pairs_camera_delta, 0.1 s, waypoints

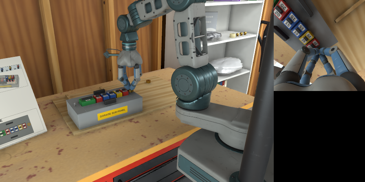R -29 -26 1009, 1 92 39, 79 -25 56, 4, tips 0 -11 158, 13 0 158, 0 13 157, -13 0 158. Base. Camera 476, -1 -92 -39

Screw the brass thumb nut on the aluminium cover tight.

position x=+1 y=+4 z=+2 rotation rx=+0.5 ry=+27.6 rz=+11.6 grip=-1 thumb thumb_x=+0 thumb_y=-1 thumb_z=+0 index index_x=-2 index_y=+0 index_z=-1 middle middle_x=+0 middle_y=-3 middle_z=+2 ring ring_x=+2 ring_y=+0 ring_z=-1 | base forward=+0 left=+0 turn_left=+0.0
